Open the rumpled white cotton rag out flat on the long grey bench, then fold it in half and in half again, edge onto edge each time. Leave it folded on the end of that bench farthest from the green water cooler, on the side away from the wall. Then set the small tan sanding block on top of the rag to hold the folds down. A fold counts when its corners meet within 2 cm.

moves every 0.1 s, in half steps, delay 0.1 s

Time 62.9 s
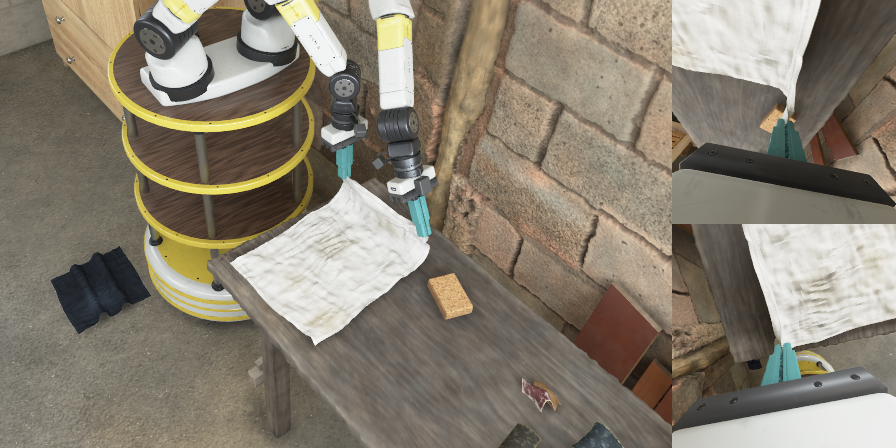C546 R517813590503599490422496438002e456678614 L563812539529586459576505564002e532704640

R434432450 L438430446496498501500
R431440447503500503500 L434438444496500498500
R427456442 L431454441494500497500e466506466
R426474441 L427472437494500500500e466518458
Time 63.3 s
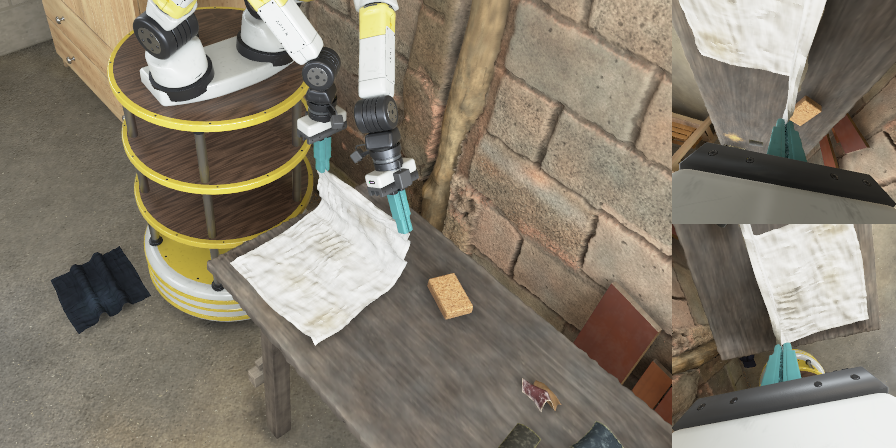C546 R503799577502600491422496438002e440671611 L549798527529585456576507565002e524701635

R426498441 L427498437494500500500e461528449
R426518441501500501500 L430518440494498500500
R431538447 L437538444496498498500
R437554453 L441552448496500498500
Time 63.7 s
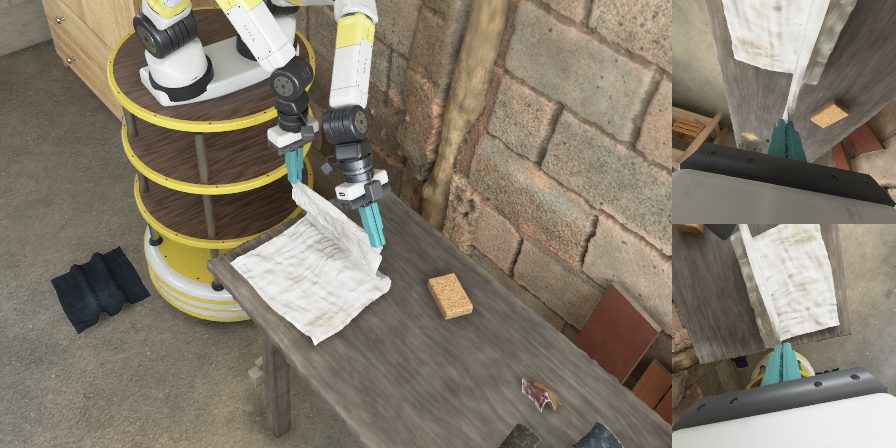C546 R486800564502600492422496438002e433672605 L534799513529584454575510565002e515708624

R442564456 L445562453494500500500
R445568459501500501500 L448566456493500498500
R449566463 L450566459
R452564466 L456562462496500498500
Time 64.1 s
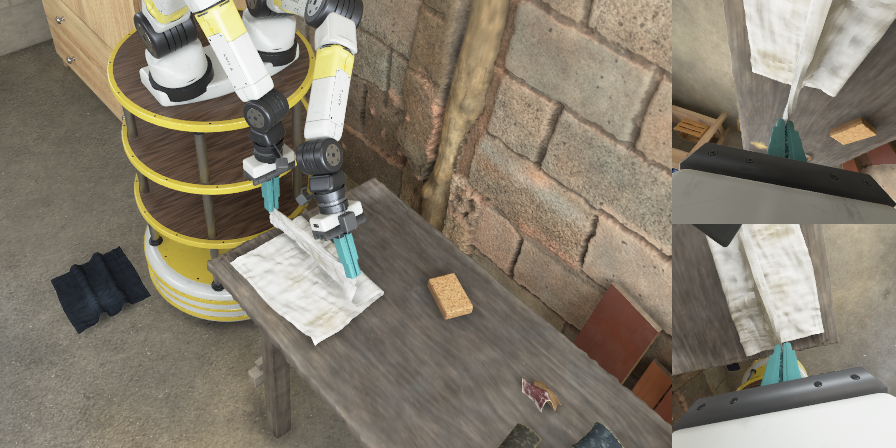C546 R473816552502600493422497438002e432679595 L520815501530582451575511565002e506720613

R457562469 L463558466
R463558475 L467554471
R470550479 L474548478
R475542485 L478540482497500500500
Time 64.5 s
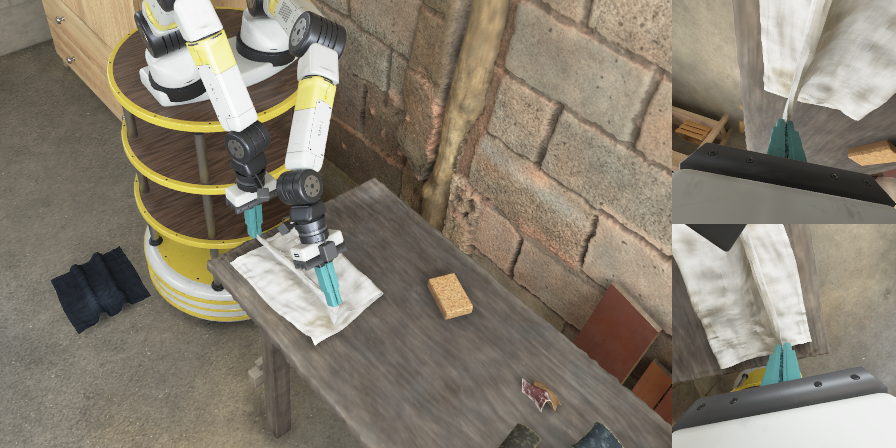C546 R465828546502600493422497438002e432686586 L513827494530582451576511565002e499733607

R483530491 L486526488
R490518495 L493514493
R496508501 L500504497
L503498500
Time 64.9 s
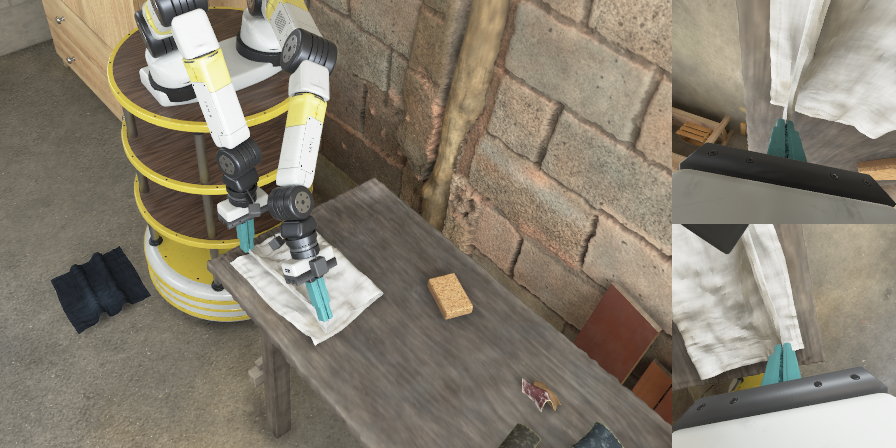C546 R462834543502600492422497438002e432690583 L509833492530582450576512564002e496739605

R500498506501500501500
hold
hold
R500504503 L504502502
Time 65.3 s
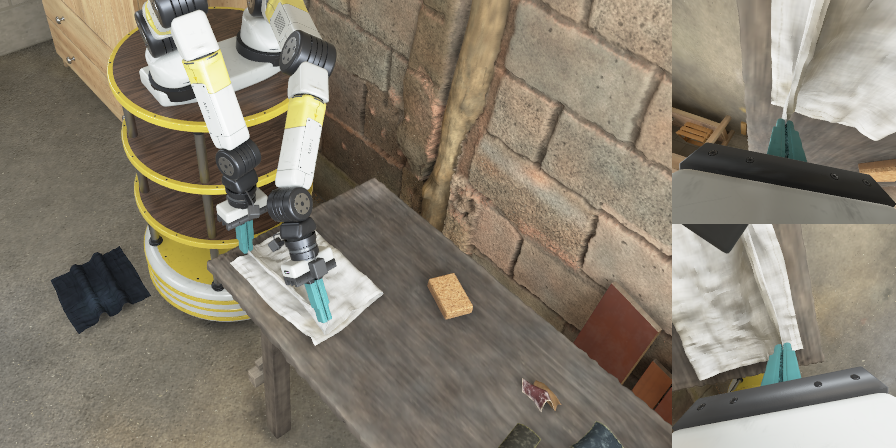C546 R462834543501600493422497438002e432690583 L509833491530581450576512564002e496739605

R499512501 L501508499
R496520498 L497516497
R494526497 L496522496
R492530497 L497524494
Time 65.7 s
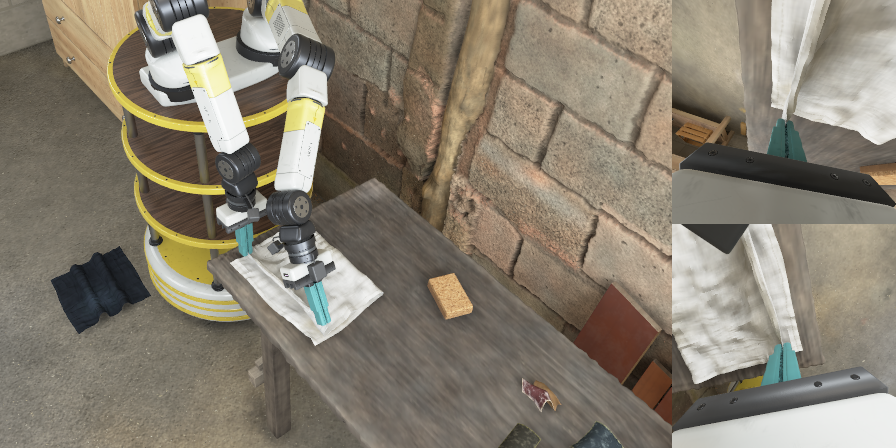C546 R461837542501600493422497438002e432693581 L509836491530582450575512565002e494743604

R492530497 L496526496
R494522497 L497518497
R497514500 L500510500
L503502500
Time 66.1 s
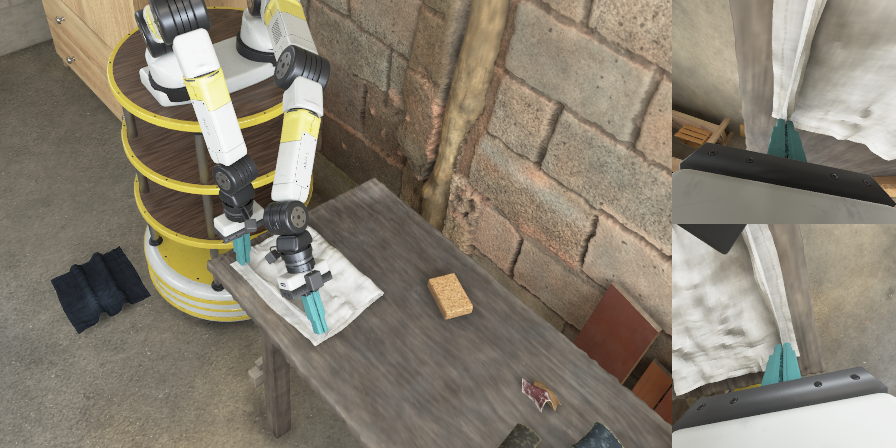C546 R460843541501600493422497438002e433697578 L507841489530581450576512564002e492748603

hold
hold
hold
R500500506500500500528 L504496504499500499528
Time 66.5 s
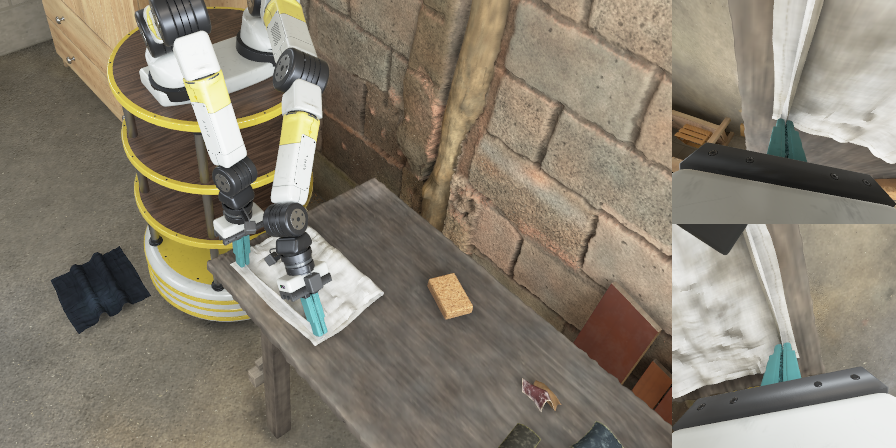C546 R460843541501600493422497438002e433697578 L507842489530581450576512564002e492749603

hold
hold
hold
hold
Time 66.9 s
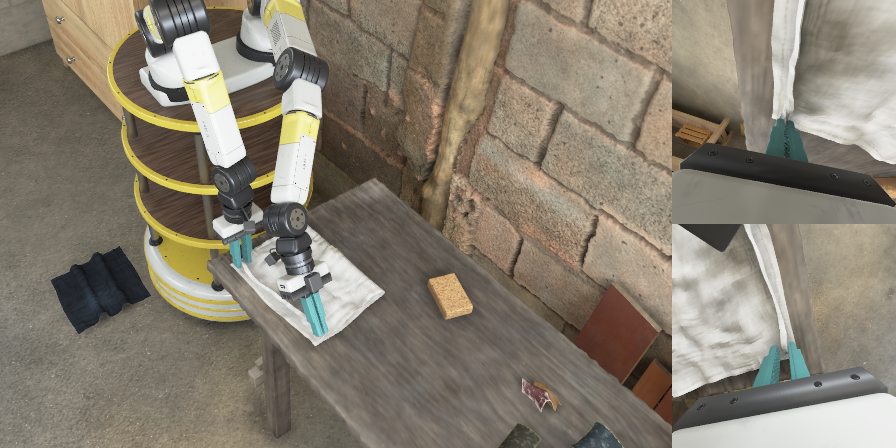C546 R459844541501600493422497438030e433697578 L508842489530581450576512564026e492749603

hold
hold
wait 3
R504498504 L503496506
hold
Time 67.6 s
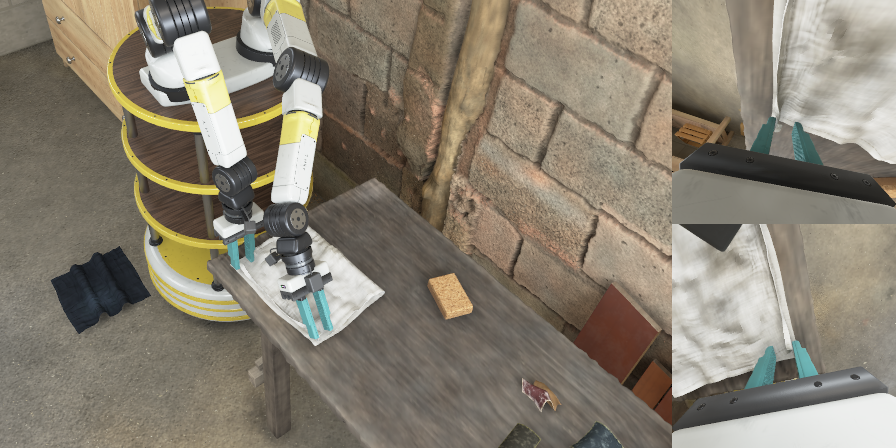C546 R460844541501600493422497438030e434697578 L508842489530581450576512564030e492748603

hold
hold
R499498499 L496498501
R493496496 L490496498
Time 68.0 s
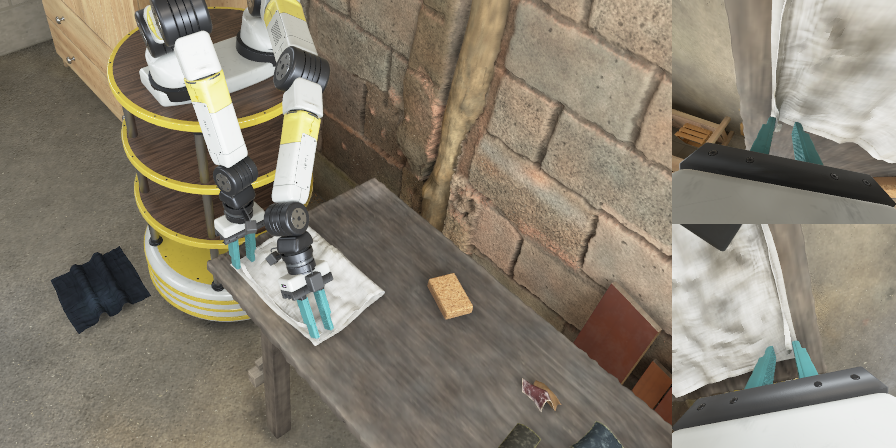C546 R460843541501600493422497438030e434697578 L507842489530581450576512564030e492748603

R485496490 L483496494
R479494484 L478494488
R475490482 L474490484
R475484482e466500490 L474484484
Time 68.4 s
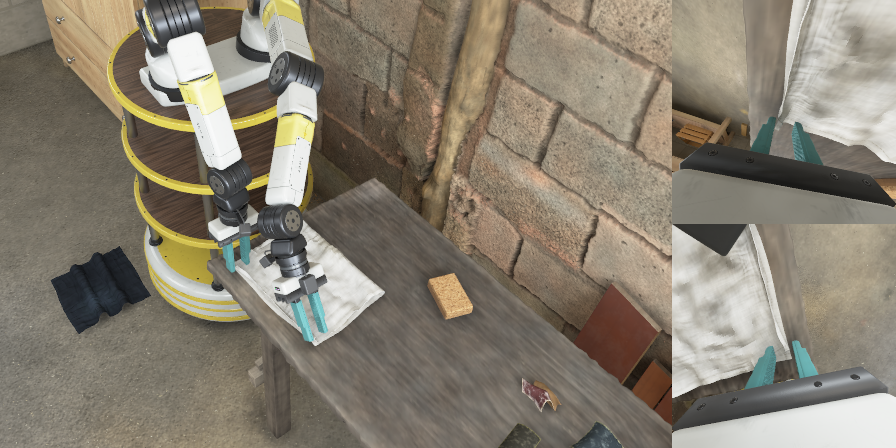C546 R456842537501600493422497438030e429697577 L503841486530581450576512564030e488752602

R481472485 L480472491499498501500
R486462491500498500500 L486462497
R496460498500492500500 L494458514500494503500
R497464503500486503500 L500462533501488507500
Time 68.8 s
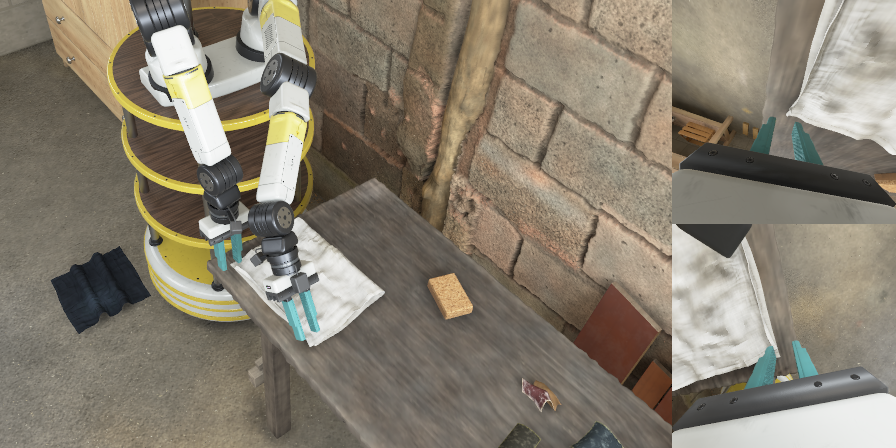C546 R452836535502600493424497436030e423693578 L500834485530581450574513566030e486749602

R500474506500478503500 L507468554501482513500e542432513
R501484507499472501500 L508480570501476516500
R503492509499468501500 L509486580502472517500
R503496509500464500500 L510488584504470519500
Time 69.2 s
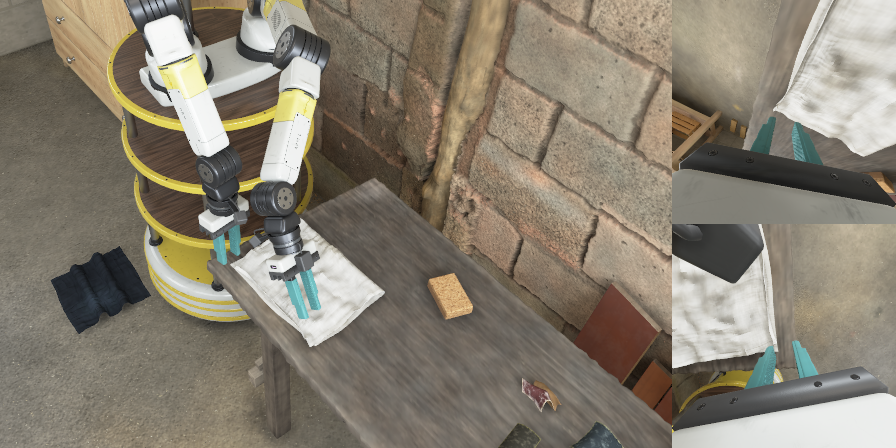C546 R453832536502600493438495421030e420690579 L501829498529585456560520578030e494731606

R501498507500464500500 L511490585502468520500
R501498507500464503500 L508492585502468520500
R504496510500464503500 L510492587504470519500
R503496509499464501500 L511492585505470520500
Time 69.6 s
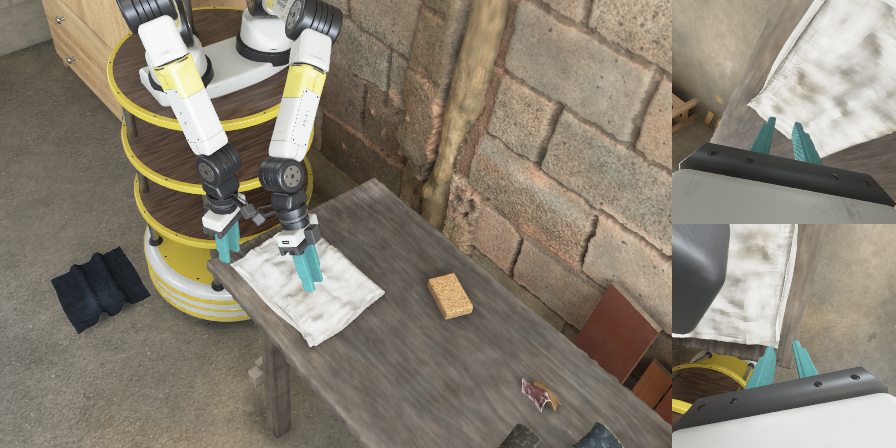C546 R453832537502600494463495407030e417691578 L503828517526589464537526589030e501716613

R503496509499464501500 L510490584504470521500
R501498510499464501500 L510492584502468520500
R501498510499464501500 L508492585504468519500
R503496509499464501500 L507492584504470519500e534468537
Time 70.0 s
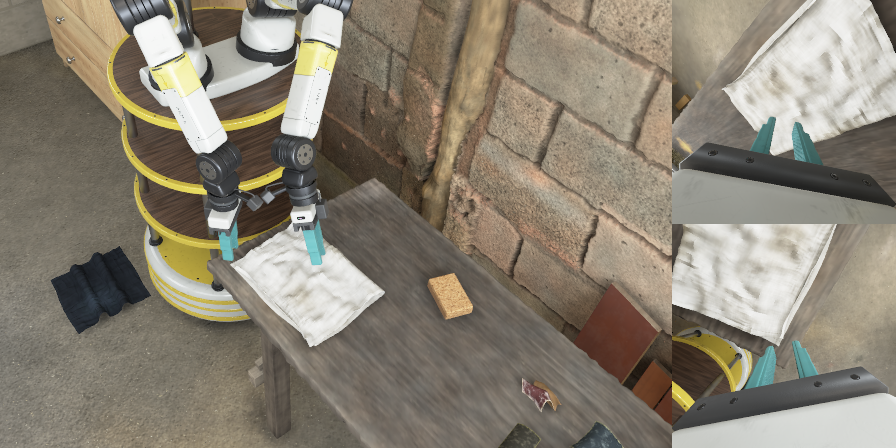C546 R453831539503600493490494401030e414691578 L505826535521593471510528596030e506705621

R504496507499464501500 L506494582504470519500
R503498509499466501503 L500498579504468519503
R505502511500466503500 L491504572507468516500
R508504512500466503500 L482510566508468514504
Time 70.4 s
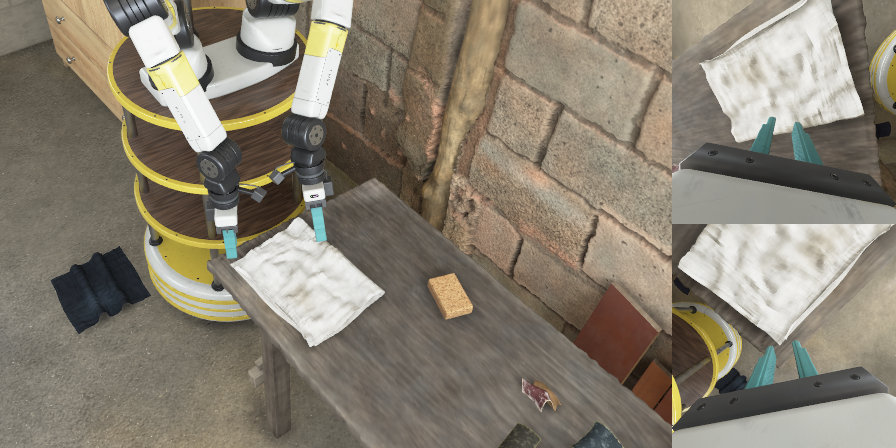C546 R454831540503600494517493402030e412692577 L505826552514596477484525596030e511698628

R512506513499466501500 L472516561509468513500
R514506515499468501504 L467520558509468513500
R514508515499468501500 L463522557510468510500
R512508513499468501500 L464522555510468510500
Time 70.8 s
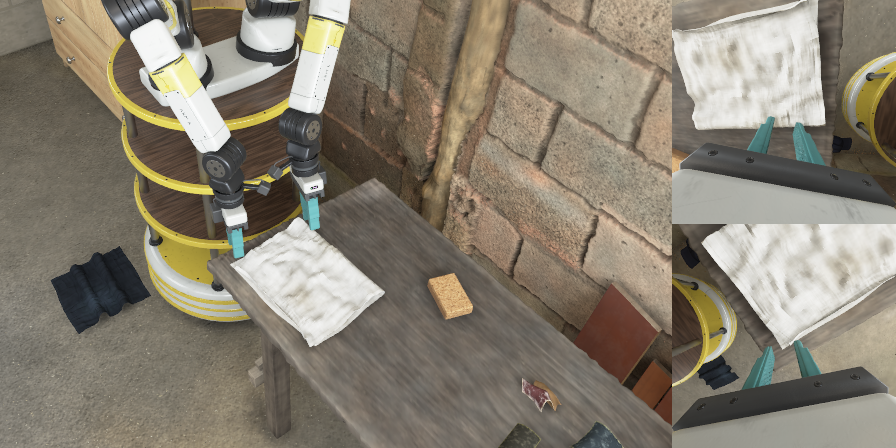C546 R457833543504600494542493409035e412693576 L498830564510599487458516590034e509696628

R511506512500470500500 L466520548510472510500
R510504510500476500500 L473516542508476509500
R507502507499484501500 L479510530505482506500
R507500507499490501500 L488506519503490503500
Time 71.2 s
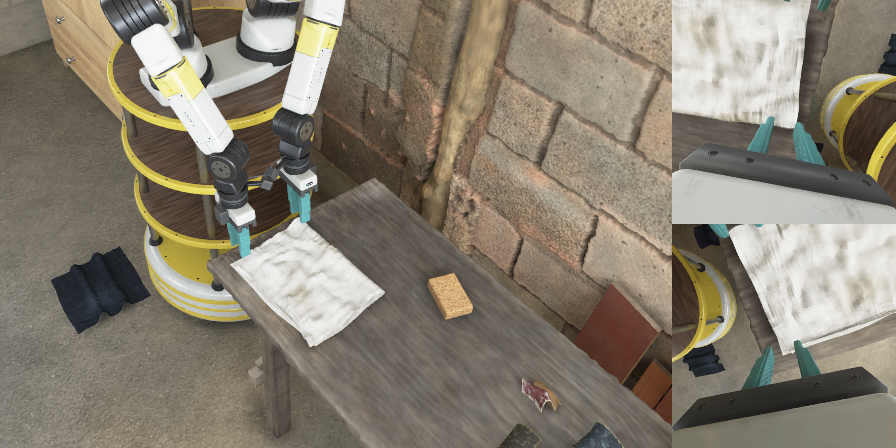C546 R459834544504600494558493419035e412694575 L492834573505600494442508581034e507696628

L495502510501496501500
R500500503499498499500
hold
R499498501500500500500
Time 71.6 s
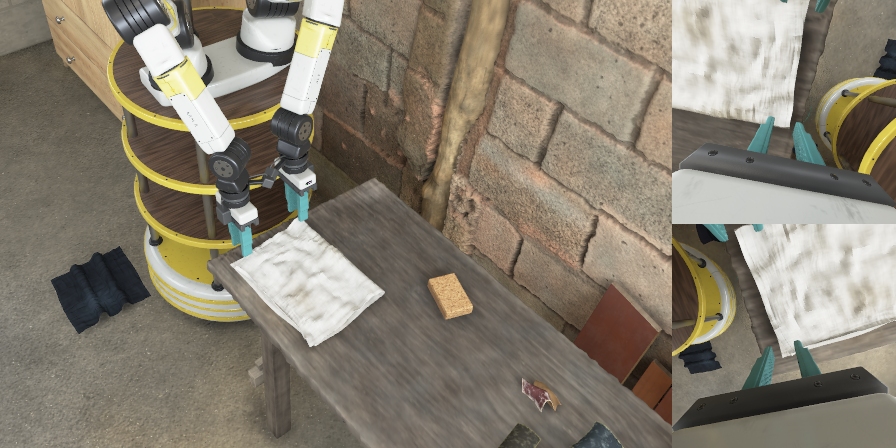C546 R459835545505600494560492420035e413694575 L491834574505600495440507580034e507696628

hold
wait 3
L499500501
hold
hold
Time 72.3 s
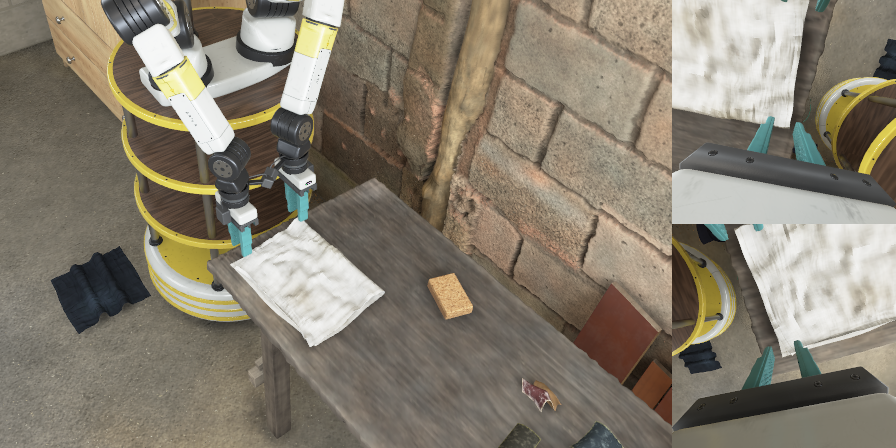C546 R459835545505600494560492420035e413694575 L491834574505600495440507580034e507696627

hold
R503508500
R504520499e505524485
R504532499
R501538499
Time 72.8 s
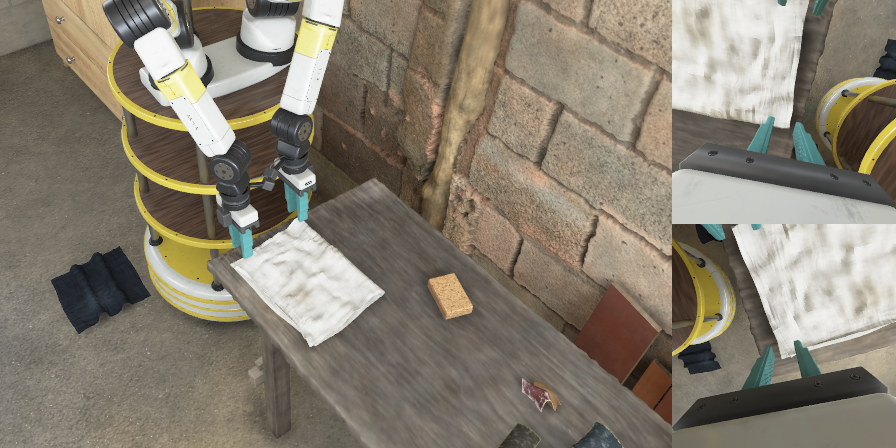C546 R460838544505600494560493420035e414698573 L491834574505600495440507580034e507696627

R497532500
R492522500
R486510502
R480502502
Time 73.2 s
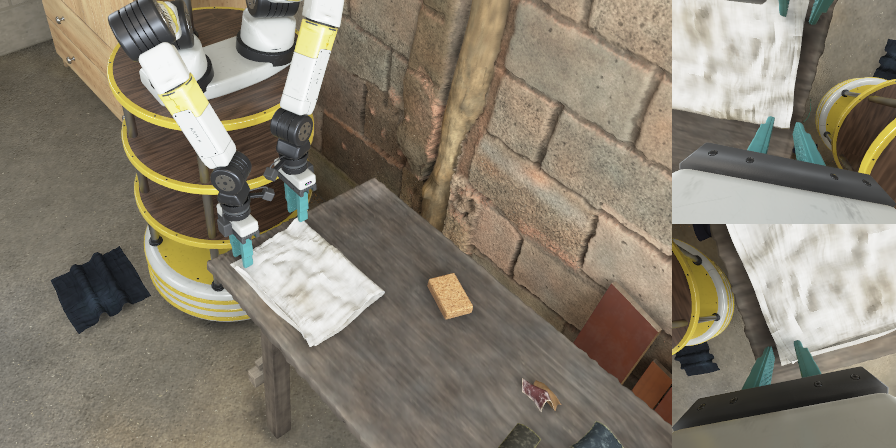C546 R459845544504600494560493420035e415701571 L491834574505600495440507580034e507696627

R479498501
R480498502
R484498504
R489498502
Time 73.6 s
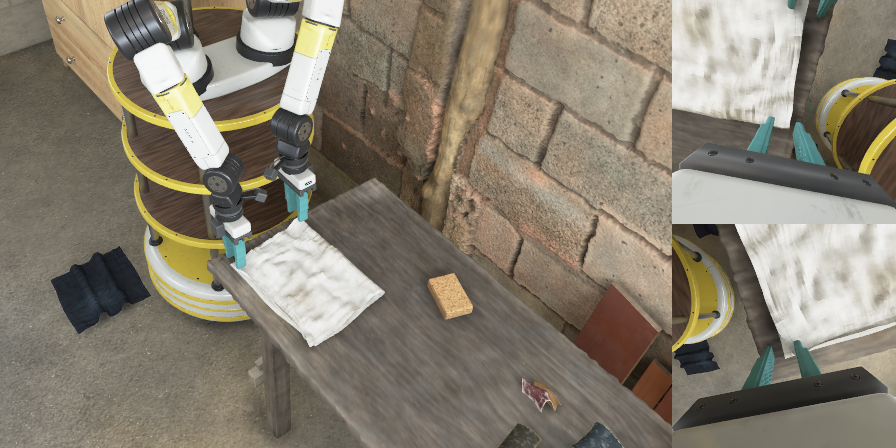C546 R454845544505600494560492420035e413700571 L491834574505600495440507580034e507696627

hold
hold
R500498503
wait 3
R501498501503500503500
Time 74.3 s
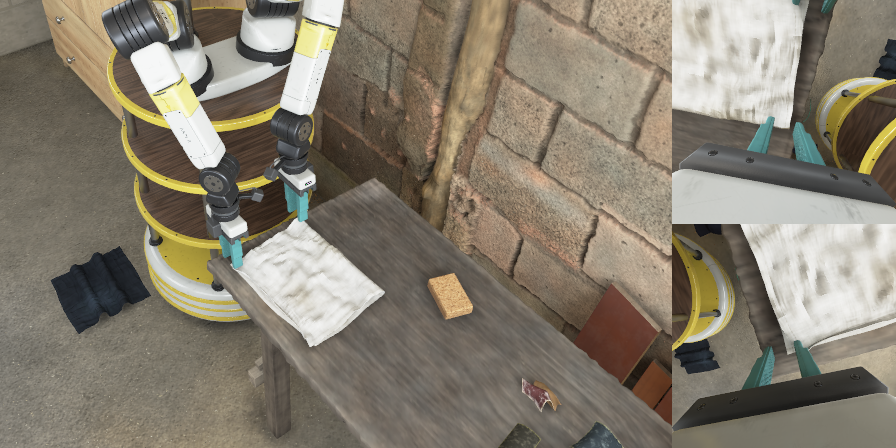C546 R453845544505600494560492420035e412700571 L491834574505600495440507580034e507696627

R501498501507500504500
R499498501510500507500
R497498503510500507500
R497500508
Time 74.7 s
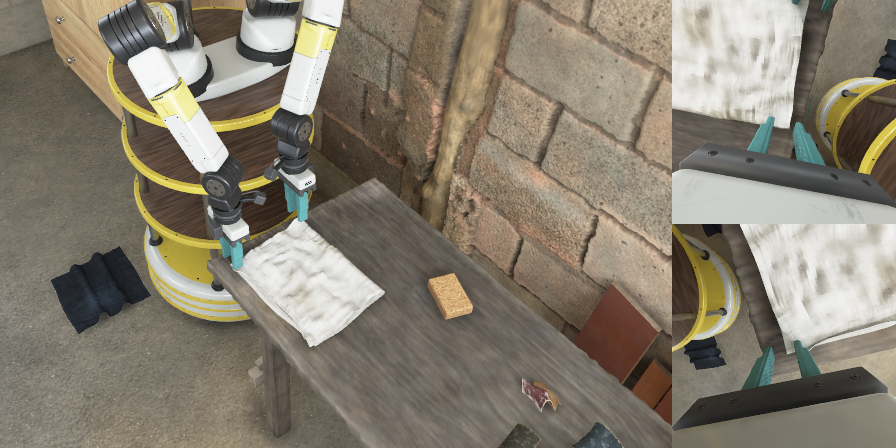C546 R453845544500600500560500420035e410704569 L491834574505600495440507580034e507696627

R494500511501500501500
R494500508
R496500504
R498500504
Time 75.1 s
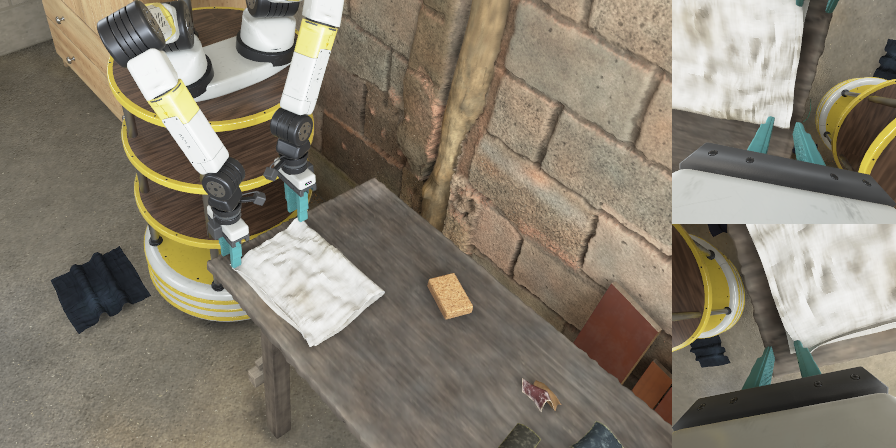C546 R452845545499600501560501420035e410703569 L491834574505600495440507580034e507696627

R498498504
hold
hold
R501494501 L501510501499496501500
R504490502 L500520500499494501500
